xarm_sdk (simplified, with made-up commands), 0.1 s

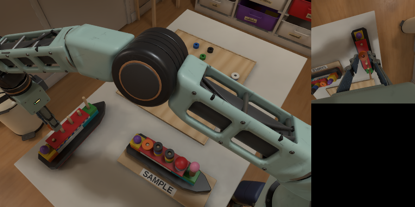R 688 170 169, 0 -1 -100, 100 4 0, 34. Base. Camera 218 230 767, 35 -42 -83, -79 -61 -2
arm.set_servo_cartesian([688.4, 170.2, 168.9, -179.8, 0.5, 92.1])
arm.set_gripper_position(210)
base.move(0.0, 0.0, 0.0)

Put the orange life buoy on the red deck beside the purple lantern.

arm.set_servo_cartesian([688.4, 194.2, 149.7, -180.0, 0.3, 92.5])
arm.set_gripper_position(134)
